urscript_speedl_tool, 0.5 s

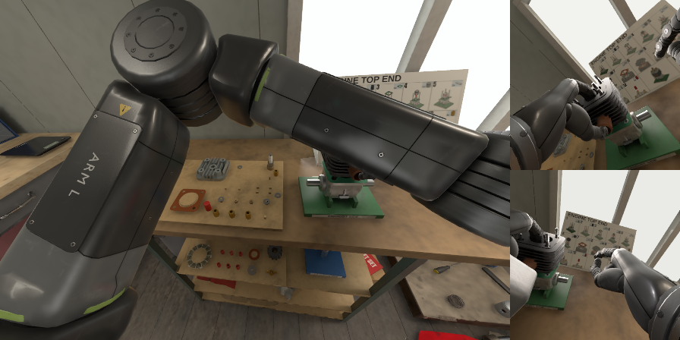R 357 230 231, -32 82 47, 30 -38 87, 0, tips 33 78 94, 29 110 121, 5 40 64, -10 38 59, -22 37 55. L 206 222 291, 2 84 54, -6 54 -84, 53, tips 14 -6 124, 23 -75 125, 8 -73 126, -10 -43 56, -22 -42 51. Base. Head 25 30. Camera 409, -5 64 77, 100 8 0

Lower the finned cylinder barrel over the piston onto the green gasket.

speedl(in_tool([0.000, 0.000, 0.000, 0.00, 0.00, 0.00]), a=5) # right
rq_move(255) # right
set_thumb([0.000, 0.000, 0.000]) # right
set_index([0.000, 0.000, 0.000]) # right
set_middle([0.000, 0.000, 0.000]) # right
set_ring([0.000, 0.000, 0.000]) # right
set_little([0.000, 0.000, 0.000]) # right
speedl(in_tool([0.001, 0.001, 0.000, 0.00, 0.00, 0.00]), a=5) # left
rq_move(152) # left
set_thumb([-0.001, 0.006, 0.001]) # left
set_index([0.000, -0.004, 0.001]) # left
set_middle([-0.001, -0.002, 0.001]) # left
set_ring([0.000, 0.000, 0.000]) # left
set_little([0.000, 0.000, 0.000]) # left
set_base([0.000, 0.000, 0.000])
set_head([0.00, 0.00])
